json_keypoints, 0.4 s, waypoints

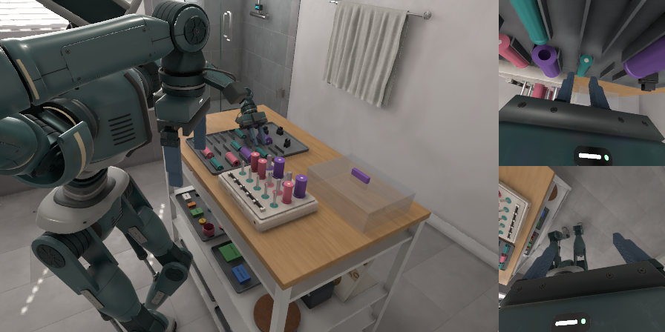R 349 -227 379, 0 0 -100, 0 -100 0, 110. L 385 481 52, 44 -54 -71, 77 64 0, 28. Base. Camera 518 -667 662, -12 84 -53, 98 18 5
{"right": {"points": [348.8, -227.4, 499.0, 348.9, -162.4, 379.0, 348.9, -292.4, 379.0]}, "left": {"points": [331.5, 545.8, 137.5, 403.4, 496.3, 51.7, 366.1, 465.4, 51.9]}, "base": [0.0, 0.0, 0.000]}

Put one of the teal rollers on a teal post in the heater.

{"right": {"points": [349.2, -227.3, 499.2, 349.1, -162.3, 379.3, 349.2, -292.3, 379.2]}, "left": {"points": [332.4, 544.4, 114.2, 403.2, 493.8, 28.5, 368.6, 465.1, 28.6]}, "base": [-0.3, 0.0, 0.000]}
